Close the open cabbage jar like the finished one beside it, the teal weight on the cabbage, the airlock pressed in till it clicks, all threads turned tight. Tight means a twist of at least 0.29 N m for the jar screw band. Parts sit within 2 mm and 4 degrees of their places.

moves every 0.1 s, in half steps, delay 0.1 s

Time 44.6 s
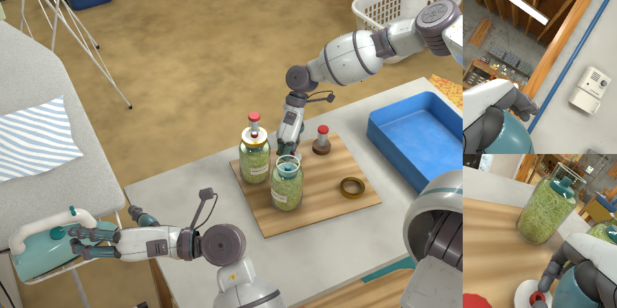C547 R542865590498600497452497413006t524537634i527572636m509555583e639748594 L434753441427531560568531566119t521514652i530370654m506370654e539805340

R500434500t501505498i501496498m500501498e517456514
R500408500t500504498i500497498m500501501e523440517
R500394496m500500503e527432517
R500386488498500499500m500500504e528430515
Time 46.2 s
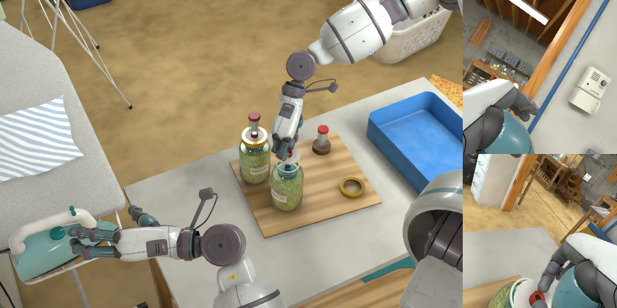C547 R535821549499600497452497413006t525538634i527573636m509555582e641715598 L434753441427532560568531566119t521514652i530370654m506370654e539805340

Rm500500502
hold
Rm500500502
R500500500
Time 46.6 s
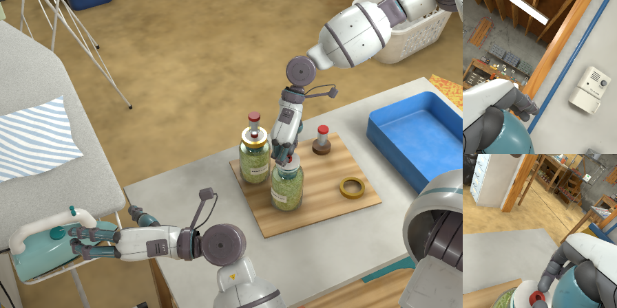C547 R535822547499600497451496413006t524538634i527573636m509555583e640716598 L434753441427532560568531566119t521514652i530370654m506370654e539805340

R500504500
R500508500
R500510500
R500510500
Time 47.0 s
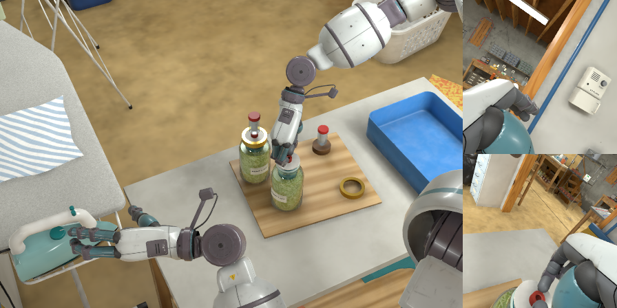C547 R535822547498600497452496413006t524538634i527573636m509555585e640716598 L434753441427531560568531566119t521514652i530370654m506370654e539805340

R500510500
R500510500
hold
hold
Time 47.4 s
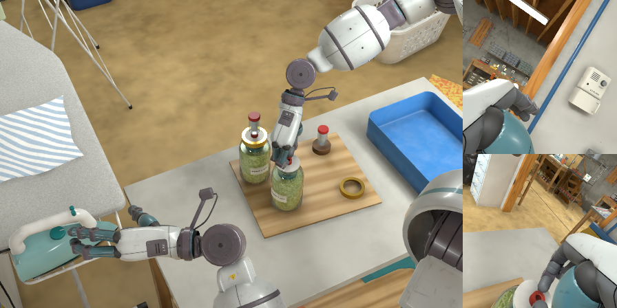C547 R535824547499600497452496413006t524538634i527572636m509555585e640718598 L434753441427531560568531566119t521514652i530370654m506370654e539805340

hold
R500502500t500502499i500498499
Rt500499500i500499500
Ri500501500
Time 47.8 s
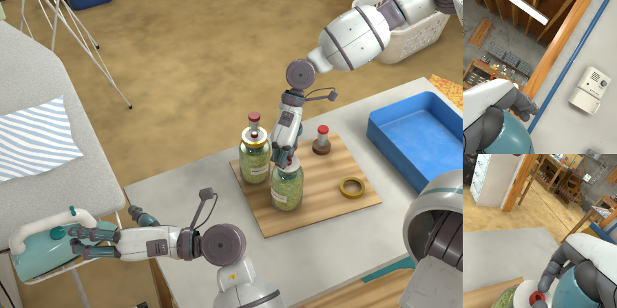C547 R535824547498600497452496413006t524537634i527572636m509555585e640718598 L434753441427531560568531566119t521514652i530370654m506370654e539805340

Rt500499500
Rt500499500i500502500
Rt500498500i500502500
Rt500495500i499507500m500500502
Ri499508500m500499505
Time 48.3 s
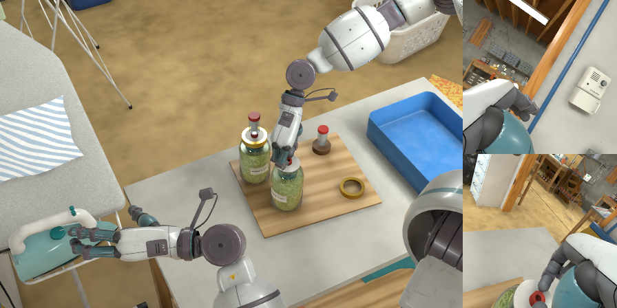C547 R535825547498600497452496413009t524536634i527574636m509555585e640718598 L434753441427531560568531566119t521514652i530370654m506370654e539805340

Rt500498499i499507499m500499506
Rt500501499i499503499m500500505
Rt500502500m500500503
Rt500502500m500500502
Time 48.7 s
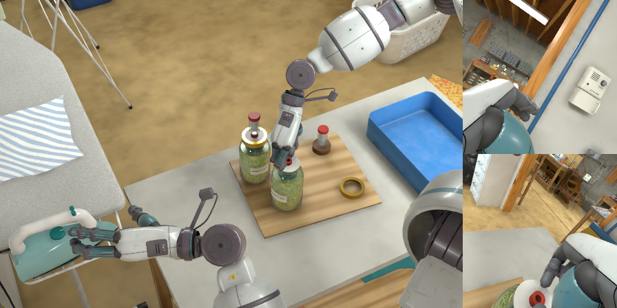C547 R535825547498600497452496413014t524533633i526582635m509554591e640718598 L434753441427531560568531566119t521514652i530370654m506370654e539805340

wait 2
R500488500
R504474502
R520466504500496500500e525476505
R544472506500492500500e540478506
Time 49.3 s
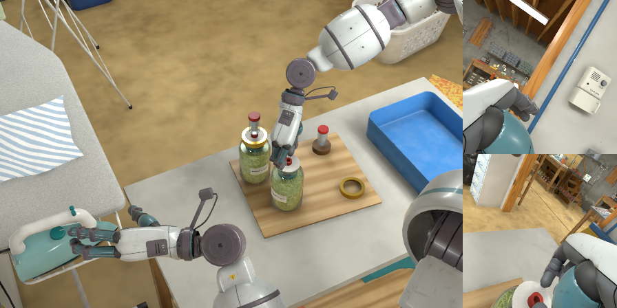C547 R535822547498600497452496413013t524534633i526582635m509554592e641717598 L434753441427531560568531566119t521514652i530370654m506370654e539805340

R567484512500480500500e550490509
R579492514501470498500
R593500517501464498500
R602498518501462498500e565502506
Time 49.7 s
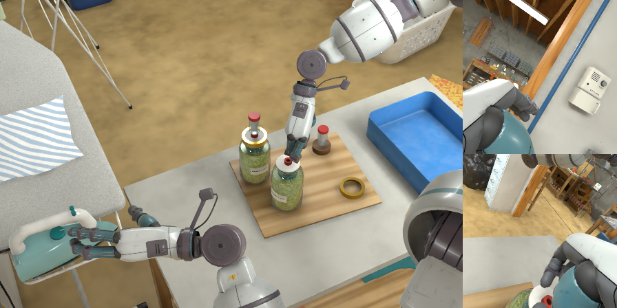C547 R544818549498600497460496409013t524534633i526582635m509554592e650714599 L434753441427531560568531566119t521514652i530370654m506370654e539805340

R610502520501462498500e569498504
R611508518502462496500e563500503
R605528517502462496500e552510501
R593546517502462496500e536518501
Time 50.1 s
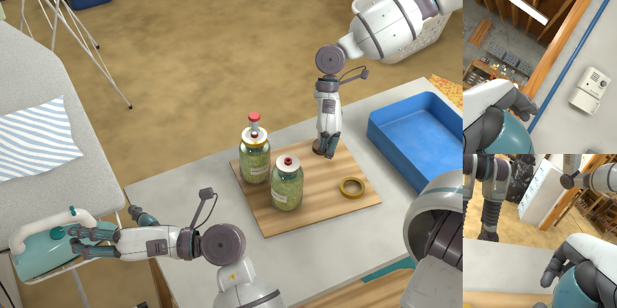C547 R565818552498600498484497401013t524535633i526582635m509554592e664715601 L434753441427531560568531566119t521514652i530370654m506370654e539804340

R575562514502460496500e511522501
R556574510502460496500e486528501
R539584508501460498500e466532499
R527592506501462498500e453536499
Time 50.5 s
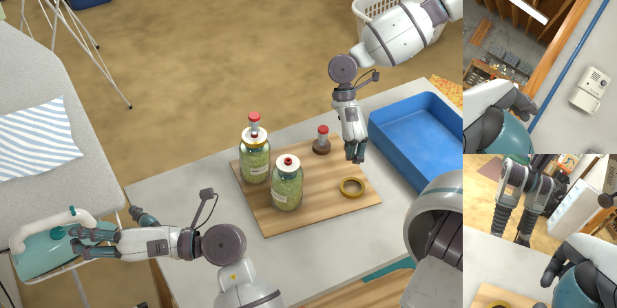C547 R583830555499600499514499401013t524535633i526582635m509554592e668719601 L434753441427532560568531566119t521514652i530370654m506370654e539805340

R517596502503464499500e443542496
R510592499503468499500e451556494
R503568499503478499500e473554494
R501546498503488499500e484542496
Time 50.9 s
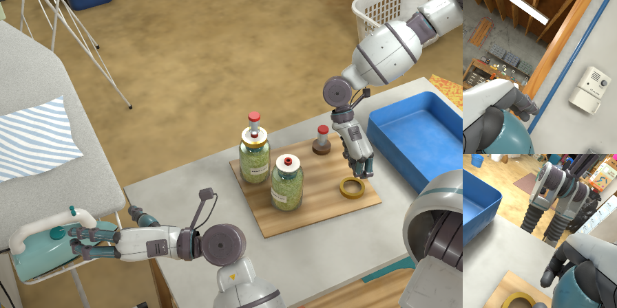C547 R587848556500600499538499408013t524535633i526582635m509554592e659728600 L434753441427531560568531567119t521514652i530370654m506370654e539804340

R502522501502494501500
hold
R501500498500500500500
hold
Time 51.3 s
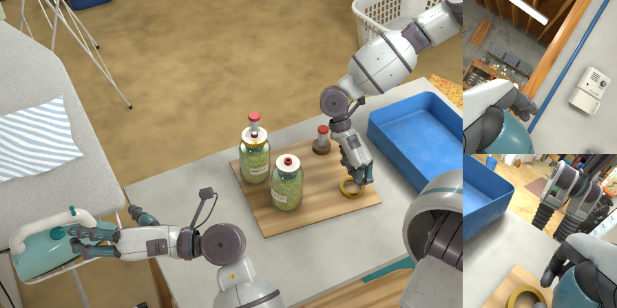C547 R588854556500600500544500410013t524535633i526582635m509554592e657733600 L434753441427531560568531566119t521514652i530370654m506370654e539805340

hold
Rt500499502i500502503m500500502
Rt501492510i499511512m499502514
Rt500476519i500529519m498512538
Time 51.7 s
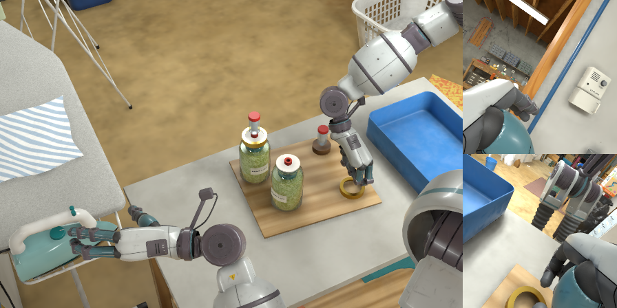C547 R588854556500600500544500410014t524534634i526583637m509554593e657733600 L434753441427531560568531566119t521514652i530370654m506370654e539805340

Rt499462518i502540515m497547556
Rt500463509i505534506m498572546
Rt498474500i505517500m499555525
Rt498487498i503507499m500532504
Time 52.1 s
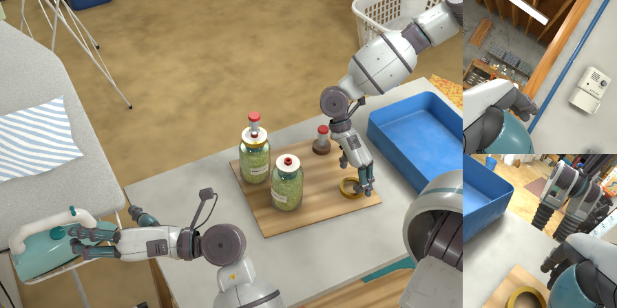C547 R588854556500600500543500410102t524495654i528626654m506608654e657733600 L434753441427531560568531566119t521514652i530370654m506370654e539805340

Rm500514500
hold
hold
R501510503t500505501i500499500m500500499
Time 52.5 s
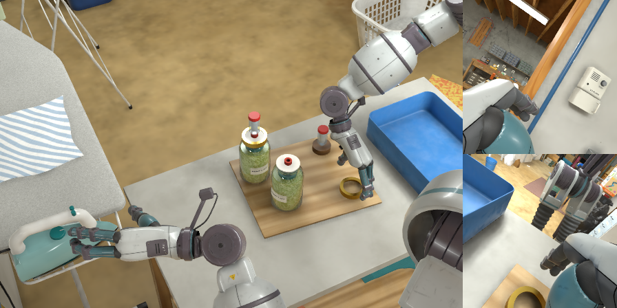C547 R588854556500600500543500410119t522486652i530628654m506630655e657733600 L434753441427531560568531566119t521514652i530370654m506370654e539805340

R501522503t500508501i500496500m500496499
R502536501t500509501i500493500m500492499
R500542500t499507500i500493499m500490500
R502538501t499506500m500494500
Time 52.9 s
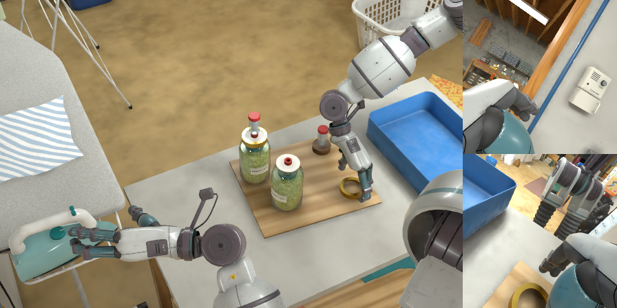C547 R588859556500600500543500410107t522495653i530620656m506624654e656736599 L434753441427531560568531566119t521514652i530370654m506370654e539805340

R502526501i500500499m500494501e489510496
R499512502t500502500i500501500m500499500
Ri500499500m500497500
hold
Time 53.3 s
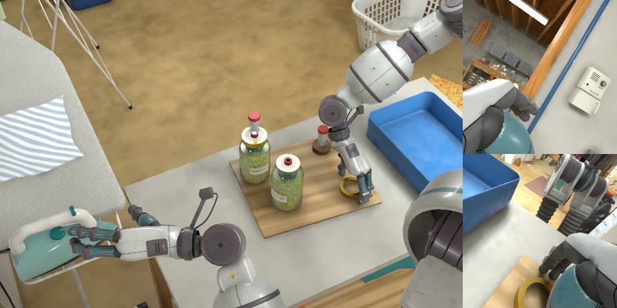C547 R588863556500600500543500410099t521499653i530618655m506618654e654738598 L434753441427531560568531567119t521514652i530370654m506370654e539804340

hold
hold
Rt500505500i500497500m500496500
Rt500506500i500495500m500495500
Rt500506500i500495500m500495500
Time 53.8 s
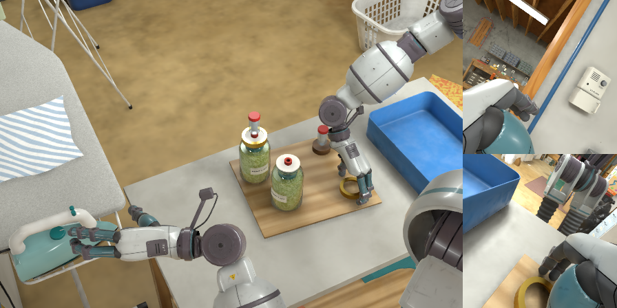C547 R588863556500600500543500410096t521500653i530615655m506616654e654739598 L434753441427531560568531566119t521514652i530370654m506370654e539804340

Rt500506500i500495500m500495500
Rt500506500i500495500m500495500
Rt500506500i500495500m500495500
Rt500505500i500495500m500495500
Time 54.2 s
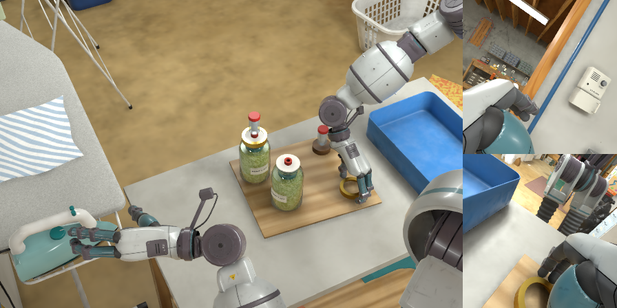C547 R588863556500600500543500410081t521508653i529609655m506610654e654739598 L434753441427531560568531566119t521514652i530370654m506370654e539804340

Rt500505500i500495500m500495500
Rt500505500i500495500m500495500
Rt500500501i501500500m500495500
Rm500495500
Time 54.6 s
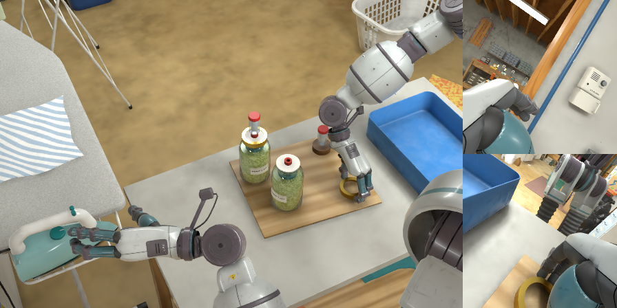C547 R588863556500600500543500410071t521512653i529604655m506604654e654739598 L434753441427531560568531566119t521514652i530370654m506370654e539804340

Rt500504500i500498500m500500501
Rt501511499i500494500m500499500
Rt501516499i499491500m500498500
Rt500515499i500490500m500496499
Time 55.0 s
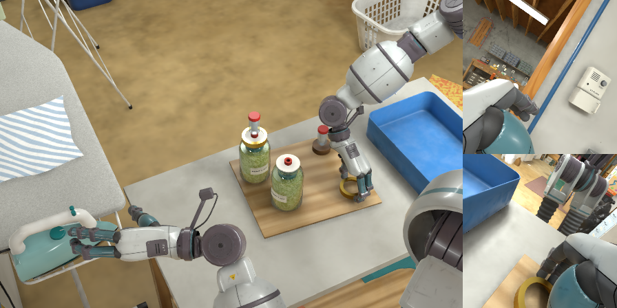C547 R588863556500600500543500410069t522513653i530603655m506603655e654738598 L434753441427531560568531566119t521514652i530370654m506370654e539804340

Rt500515499i500489500m500494499
Ri500489499
hold
hold
R500492500
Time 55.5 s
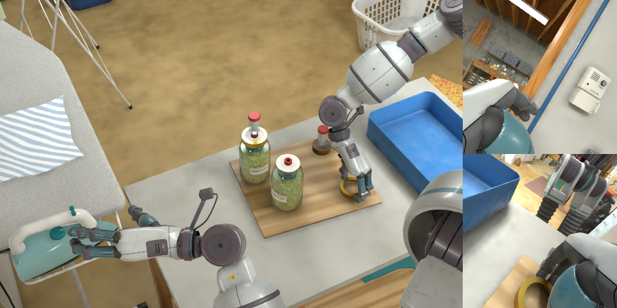C547 R588863556500600500543500410068t521514653i530602655m506602655e654739598 L434753441427531560568531566119t521514652i530370654m506370654e539804340

R500480500500498500500
R500460500500492500500
R500442500500484500500
R500416500500474500500e499450506
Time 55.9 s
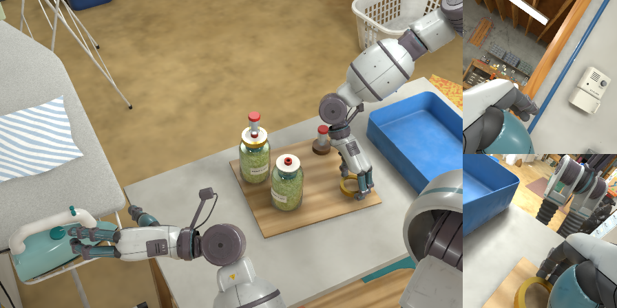C547 R588860556500600500545500411068t521514653i530602655m506602655e655737599 L434753441427531560568531566119t521514652i530370654m506370654e539805340

R496398500501468498500e493440505
R490388497501464498500e486438504
R486392497499460497500e478444502
R480402496499460497500e469448499
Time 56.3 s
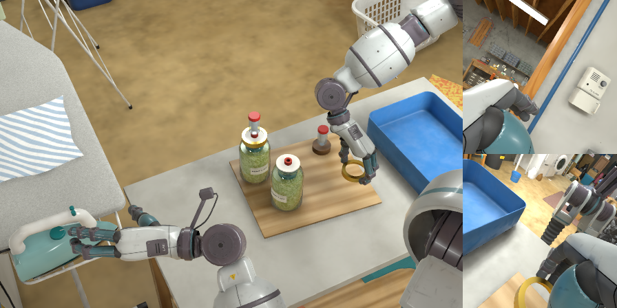C547 R587844556499600500560501420068t521514653i530602655m506602655e655726600 L434753441427531560568531567119t521514652i530370654m506370654e539804340

R472410496501460498500e461452497
R460416494501462498500e449454493
R447422489499462497500e436460488
R423432487499462497500e413466479
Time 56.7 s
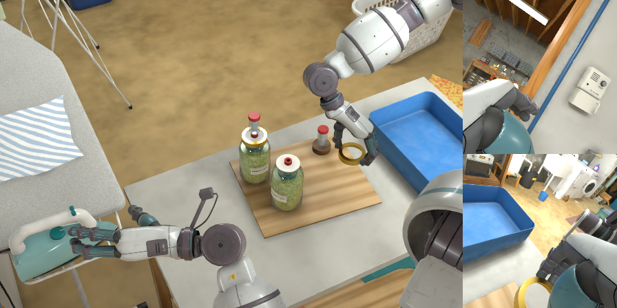C547 R582823555499600500581501442068t521514653i530602655m506602655e648716599 L434753441427531560568531566119t521514652i530370654m506370654e539805340

R404450483501462498500e395474471
R392478481501464498500e380490466
R387490481502464501500e381498459
R389500482502464501500e385502455
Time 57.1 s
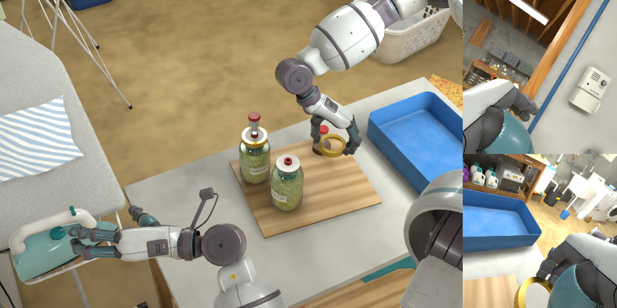C547 R565812553500600500594500465068t521514653i530602655m506602655e629711594 L434753441427532560568531567119t521514652i530370654m506370654e539805340

R398506482502462501500e395506451
R408516484500466500500e405512452
R423522487502472501500e423514457
R448526492502480501500
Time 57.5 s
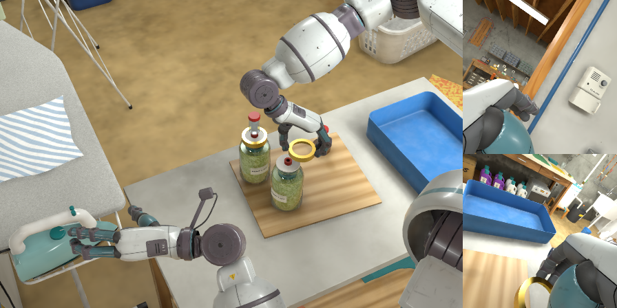C547 R544813549501600499599499489068t521514653i530602655m506602655e607712585 L434753441427531560568531567119t521514652i530370654m506370654e539805340

R474528497501486503500
R493518501501494503500
hold
hold
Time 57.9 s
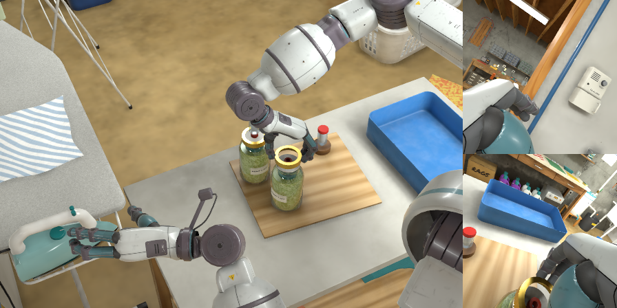C547 R536818548501600499600499500068t521514653i530602655m506602655e600716580 L434753441427531560568531566119t521514652i530370654m506370654e539805340

hold
hold
R499508497
R499514497
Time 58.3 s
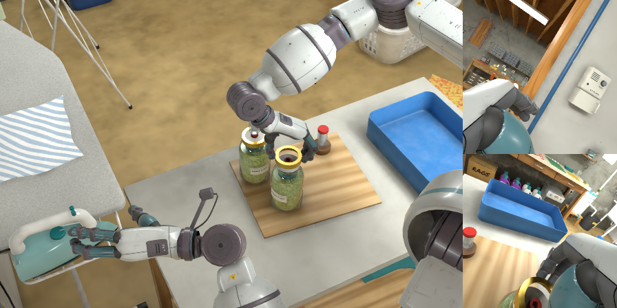C547 R537818548500600500600500500068t521514653i530602655m506602655e600716581 L434753441427531560568531566119t521514652i530370654m506370654e539805340

R501520498
R501518498
R501516498
R498514499
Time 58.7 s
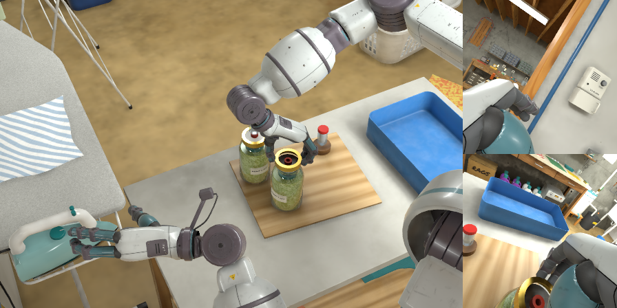C547 R537821548500600500600500500068t521514653i530602655m506602655e599718580 L434753441427531560568531566119t521514652i530370654m506370654e539805340

hold
hold
hold
R500502500t501519498i499488499m501494499
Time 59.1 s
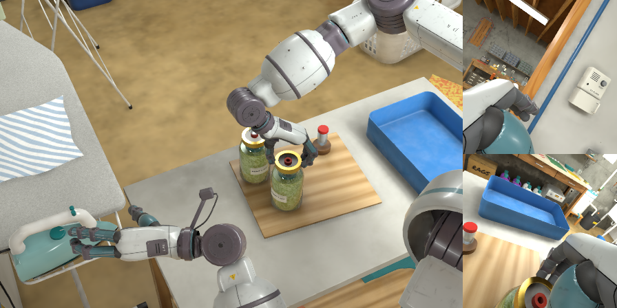C547 R537823548500600500600500500068t521514653i530602654m506602654e599719580 L434753441427531560568531566119t521514652i530370654m506370654e539805340

Rt502531495i499480498m501489498
R500506500500504500500t503539492i499475496m501487497
R500510500500510500500e498502499
R501512498500522500500t503539492i499473496m500486497
R501514498500538500500
R503514499499568502500e531526519
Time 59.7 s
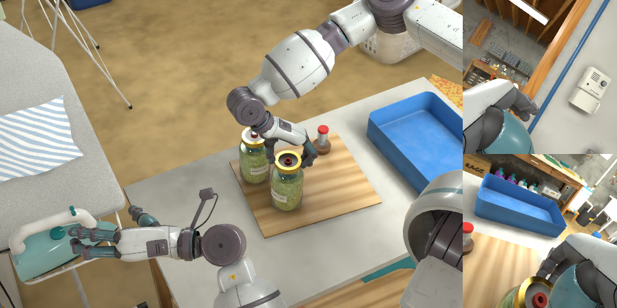C547 R536823548500600500600500493067t522515653i530602654m506602654e599719580 L434753441427531560568531566119t521514652i530370654m506370654e539805340

R503514499499596502500e550528530
R504516500497612501500e569528540
R504516500497616501500e582526545
R503516499497618501500e595518548
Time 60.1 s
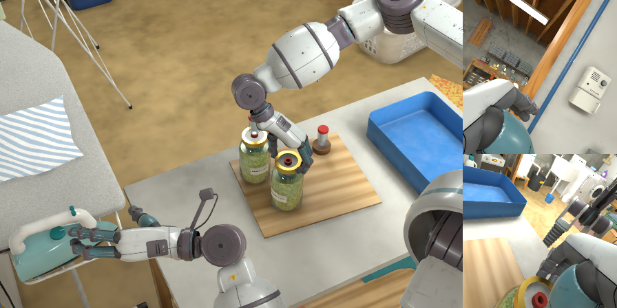C547 R537823548500600501580501440066t523514653i530602654m505601654e608723585 L434753441427532560568531566119t521514652i530370654m506370654e539804340

R503516499499618502500e605512546
R503516499498618504500e611504543
R503516499498616504500e612494537
R503516499498614504500e603482529
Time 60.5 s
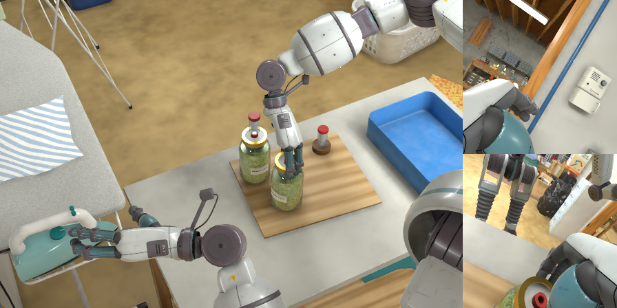C547 R537823547501600501512501401066t522514653i530601654m505600653e626723594 L434753441427531560568531566119t521514652i530370654m506370654e539805340

R501516498498608504500e582466520
R501514498498590504500e555456512
R500514500498570504500e527448506
R500514500499558502500e499436497
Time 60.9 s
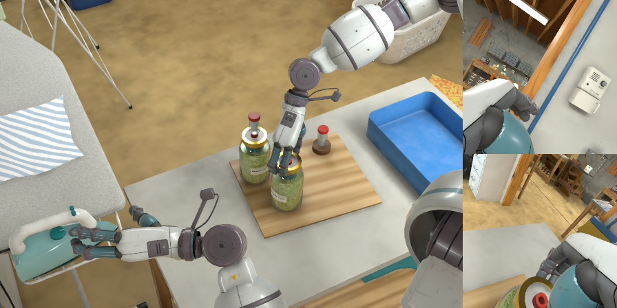C547 R537823547500600501443501418066t521514653i530601654m505600653e642716598 L434753441427531560568531566119t521514652i530370654m506370654e539804340

R500516500500554500500e468410484
R500514500500546500500
R500514500500532500500
R499514502500520500500e446432470
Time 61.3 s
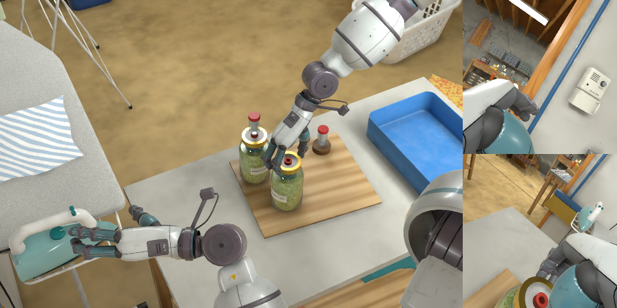C547 R537824547500600500419500441066t521514653i530601654m505600653e638698595 L434753441427531560568531567119t521514652i530370654m506370654e539805340

R502514501500514500500e467464482
R504514502500514500500e489492494
R502514501498514499500e504512505
R501514498498514499500e525542516
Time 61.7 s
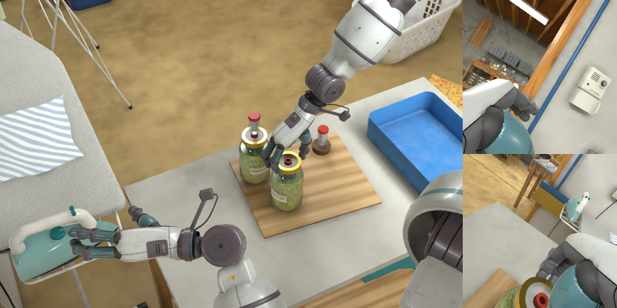C547 R537824546500600500411500454066t520514653i530601654m505600653e632689592 L434753441427531560568531567119t521514652i530370654m506370654e539805340

R500514500500516500500e550572530
R501514503500516500500e558582532
R501514503500516500500
R501514503500514500500
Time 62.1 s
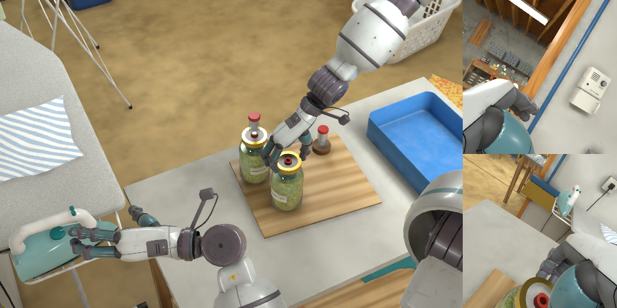C547 R537824546500600500407500464066t519514653i530600654m505600654e639697595 L434753441427531560568531566119t521514652i530370654m506370654e539805340

R499514502500514500500
R500514500500516500500
R501514503500516500500
R501514503500516500500
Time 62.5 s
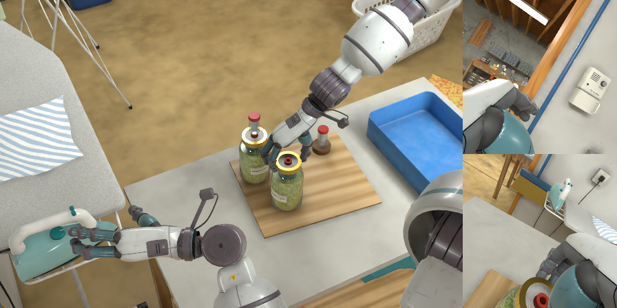C547 R537824546500600500404500473067t520513653i530600654m505600654e645706598 L434753441427531560568531566119t521514652i530370654m506370654e539805340

R500514500500514500500
R500514500498524499500
R500516500498550499500
R500514500499574502500e519594503
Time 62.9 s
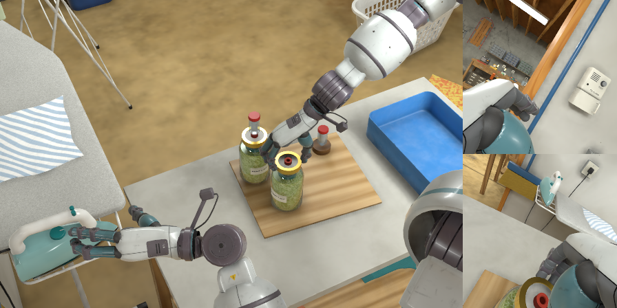C547 R537824546500600500401500484066t520513653i530600654m505600654e649713599 L434753441427531560568531566119t521514652i530370654m506370654e539805340

R500514500501594503500e493592496
R497514501502608501500e454580488
R496514500500616500500e425572479
R497514501502618501500e404566472
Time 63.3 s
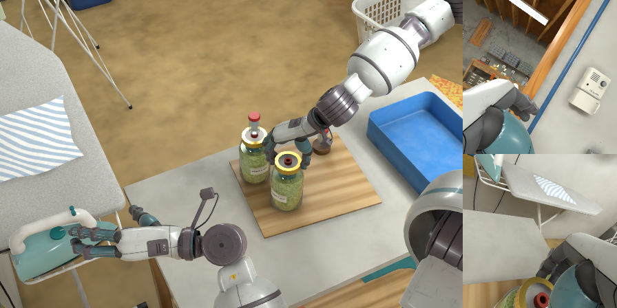C547 R536824547500600499409500542066t520514653i530601654m505601654e648728599 L434752441427531560568531567119t521514652i530370654m506370654e539804340

R498514499502618501500e394564464
R498514499503616499500e385550459
R498514499501616498500e393550454
R500514500501616498500e395526454
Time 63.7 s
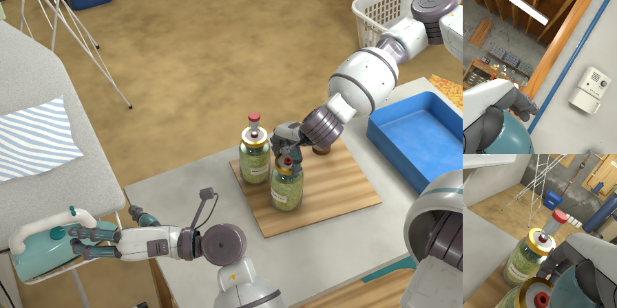C547 R536824547499600499467501595066t519514653i530601654m505601654e630739593 L434753441427531560568531567119t521514652i530370654m506370654e539805340

R501514498501602498500e406494459
R501512498502578496500e422466468
R501512498500550496500e450472479
Re475488488
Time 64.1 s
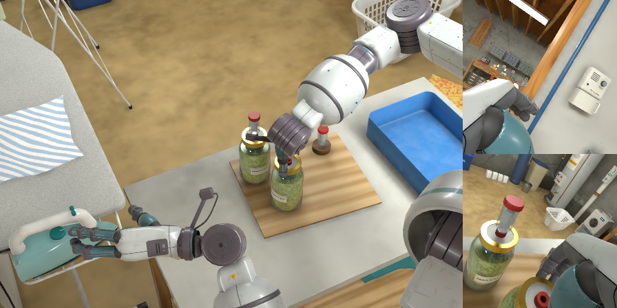C547 R536824547499600500535500594066t520514653i530601654m505601654e613739586 L434753441427531560568531567119t521514652i530370654m506370654e539805340

hold
hold
hold
Rt502529496i499482498m501491499
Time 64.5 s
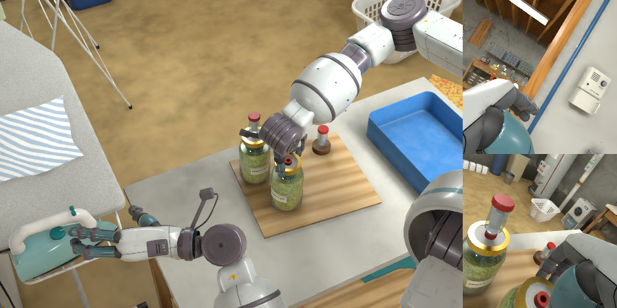C547 R536824547500600500544500590066t520514653i530601655m505601654e610736585 L434753441427531560568531567119t521514652i530370654m506370654e539805340

Rt501508500i500495500m500497500
Rt500499500i500501500m500501500
hold
Rt500499500
R498504499i499500500m500501500
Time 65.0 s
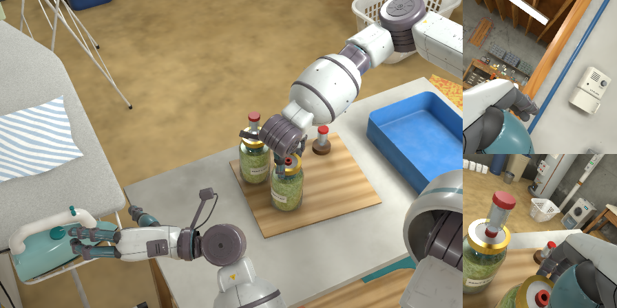C547 R536826547500600500544500590071t520512653i531604655m505603654e610737585 L434753441427531560568531566119t521514652i530370654m506370654e539805340

Rt500497500i500502500m500503500
Rt501492500i500506500m500507500
Rt501491500i500511500m501511500
hold
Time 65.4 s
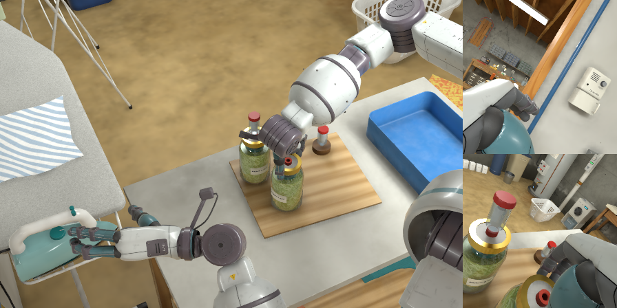C547 R536826547500600500544500590080t520508653i530608655m505608654e610737585 L434753441427531560568531567119t521514652i530370654m506370654e539804340

Ri499504500m501504501
Ri500499500m500499501
R500502500500496500500i500498500
R500502500500480500500m500499500
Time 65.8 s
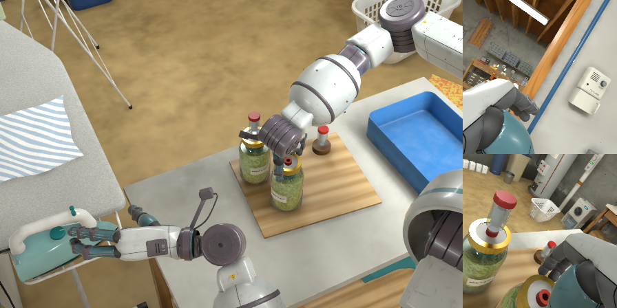C547 R536826547500600500544500590091t521503653i530614655m506613655e610737585 L434753441427531560568531566119t521514652i530370654m506370654e539804340

R500500500500458500500
R503500499500426500500e533458523
R503500499500400500500
R503500499500386500500e570438539
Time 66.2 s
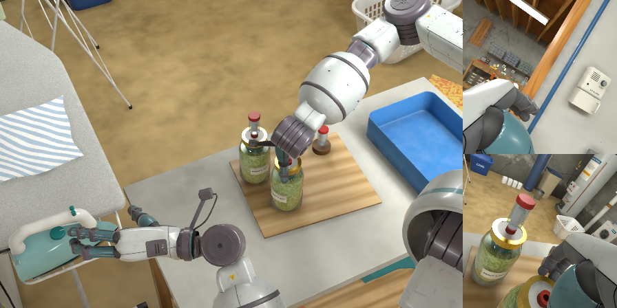C547 R536826547500600500509500600090t521502653i530613655m506613655e613733587 L434753441427531560568531566119t521514652i530370654m506370654e539805340

R503500499500384500500
R503498499500384500500e598444538
R503498499497384501500e604448535
R502498501497382501500e599444527
